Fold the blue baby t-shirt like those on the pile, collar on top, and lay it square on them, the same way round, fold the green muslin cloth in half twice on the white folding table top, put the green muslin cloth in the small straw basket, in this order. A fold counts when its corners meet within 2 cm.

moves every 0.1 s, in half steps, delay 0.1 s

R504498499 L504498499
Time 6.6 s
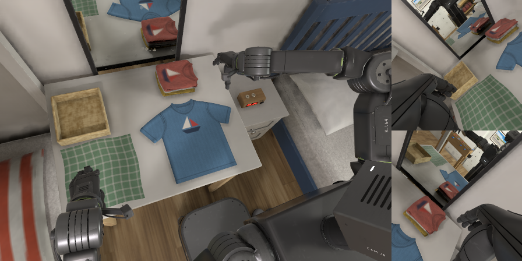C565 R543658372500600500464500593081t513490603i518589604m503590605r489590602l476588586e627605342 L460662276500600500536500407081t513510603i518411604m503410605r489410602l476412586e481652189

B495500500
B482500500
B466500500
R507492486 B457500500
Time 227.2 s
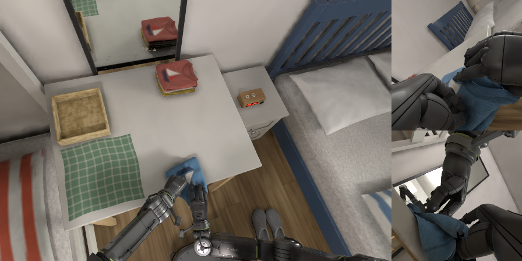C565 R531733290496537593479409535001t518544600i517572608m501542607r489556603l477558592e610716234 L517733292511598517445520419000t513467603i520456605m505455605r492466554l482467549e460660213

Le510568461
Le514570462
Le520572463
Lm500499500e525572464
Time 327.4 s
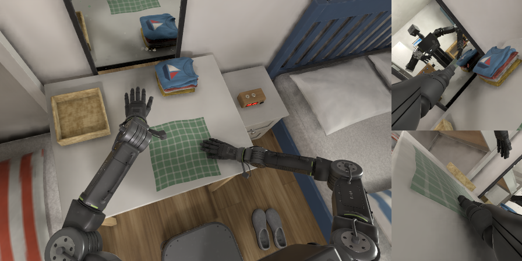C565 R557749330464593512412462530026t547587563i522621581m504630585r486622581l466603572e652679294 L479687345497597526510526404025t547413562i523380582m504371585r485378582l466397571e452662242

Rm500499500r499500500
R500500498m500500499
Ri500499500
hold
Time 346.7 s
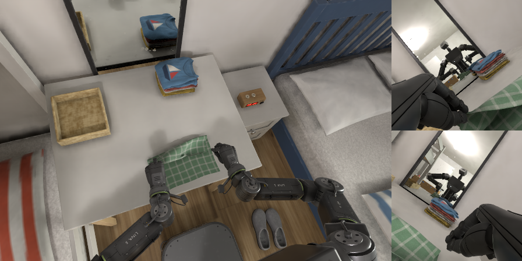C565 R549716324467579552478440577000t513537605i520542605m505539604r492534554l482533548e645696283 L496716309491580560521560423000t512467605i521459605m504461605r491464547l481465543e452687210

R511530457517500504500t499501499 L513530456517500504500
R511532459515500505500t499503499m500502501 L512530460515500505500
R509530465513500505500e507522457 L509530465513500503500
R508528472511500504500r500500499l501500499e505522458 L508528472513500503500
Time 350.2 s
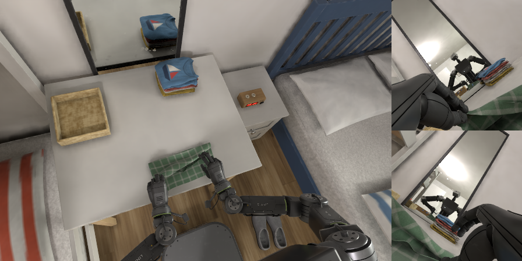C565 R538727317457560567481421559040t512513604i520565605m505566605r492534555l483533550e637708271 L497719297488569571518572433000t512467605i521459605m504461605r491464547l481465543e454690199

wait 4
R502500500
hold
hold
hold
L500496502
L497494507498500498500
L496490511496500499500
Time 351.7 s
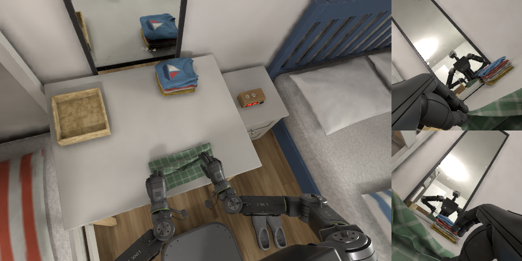C565 R538728317457560567481421559040t512513604i520565605m505566605r492534555l483533550e637708271 L496717300488572569519570431000t512467605i521459605m504461605r491464547l481465543e453689200

L488478529489500496500e488482529
L490480527489500496500
L491482523491500498500
L493486516494500499500
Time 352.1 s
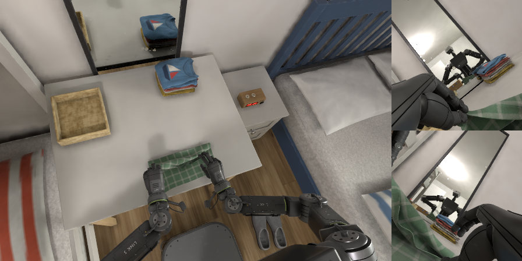C565 R538728317457560567481421559040t512513604i520565605m505566605r492534555l483533550e637708271 L494714306490577563521564426000t512467605i521459605m504461605r491464547l481465543e451687205

L496488511496500499500
L497492507
hold
hold
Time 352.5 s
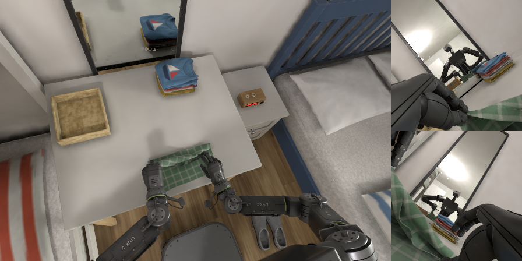C565 R538728317457560567481421559040t512513604i520565605m505566605r492534555l483533550e637708271 L493712308491578561521562424000t512467605i521459605m504461605r491464547l481465543e451685207

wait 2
R498498498t500504500i500496500m500497500
R493498495500498500500t500505500i500495500m500495500
R486500493i500495500
R479500490498498500500t500504500i500495500m500496500
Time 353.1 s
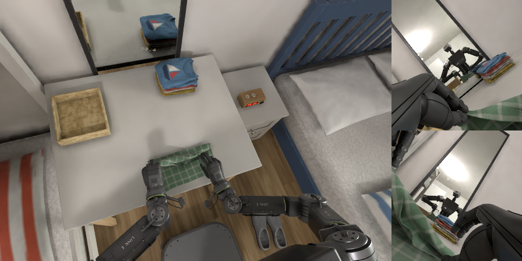C565 R537728317457560567481421559033t512516604i520561605m505562605r492534555l483533550e636708271 L493712308491578561521562424000t512467605i521459605m504461605r491464547l481465543e451685207

R473500490t500503500i500496500m500496500
R468500487496500499500t500503500m500496500e468508503
R466502485t500501500m501500500
R464504486t501507499i500496499m500498499r500500499l500500499
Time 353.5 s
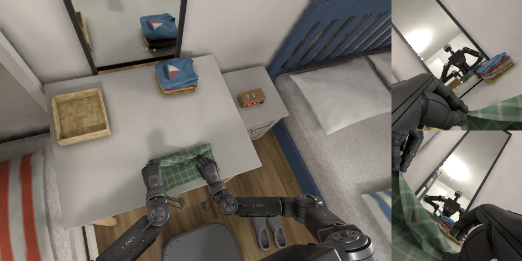C565 R533728315456561566481422560025t512520604i520557605m505558605r492534555l483533550e633709270 L493712308491578561521562424000t512467605i521459605m504461605r491464547l481465543e451685207

R464506488498498500500t501500500i500499500m500501500r500499500l499500500
R464506488498498500500t500506499i500497499m500497499r500500499l500500499
R463506490t500499501i500502501m500499501r500500501l500500501
R464506494t500504500i500499500m500499500r499500500l501500500
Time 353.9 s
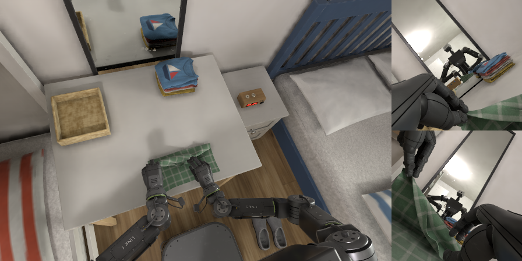C565 R527729314456562565480423560021t513523604i520555605m505557605r492534555l482533550e627711270 L493712308491578561521562424000t512467605i521459605m504461605r491464547l481465543e451685207

R466508502t500498501i500502501m500500501r500500501
R467508509i500501500
R474504520
R482502529
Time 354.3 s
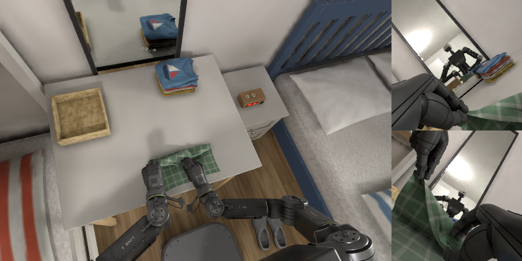C565 R520731314456562565480423561021t513523605i520556606m505556605r492534556l483533550e621712270 L493712308491578561521562424000t512467605i521459605m504461605r491464547l481465543e451685207

R489500531
R492498526e488492519
R494498520
R495498515
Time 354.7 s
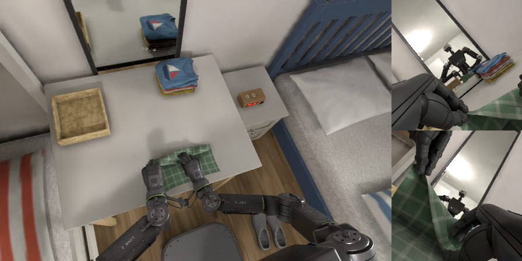C565 R518731319456562565480423561021t513522605i520557605m505556605r492534556l483533550e617712272 L493712308491578561521562424000t512467605i521459605m504461605r491464547l481465543e451685207

hold
hold
hold
hold
R503492495498500498500t500495500i500505500m500505500
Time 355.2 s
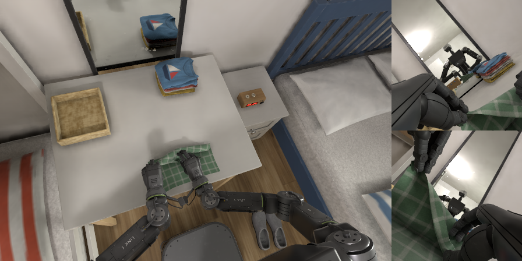C565 R517731320456562565480423561021t513522605i520557605m505556605r492534556l483533550e616711273 L493712308491578561521562424000t512467605i521459605m504461605r491464547l481465543e451685207

R506486490495500497500t500491500i500509500m500509500
R511478485491502496500
R516474482485502495500
R524472480478502493500
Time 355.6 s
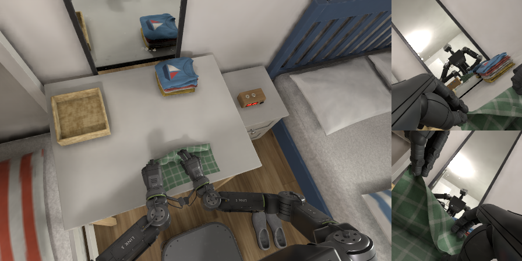C565 R518729319457565563479425563036t513516605i520564606m505564605r492534556l483533550e617711273 L493712308491578561521562424000t512467605i521459605m504461605r491464547l481465543e451685207

R531474483471500490500
R540478487468498487500
R545484492466496485500
R546486496466496485500e537478527
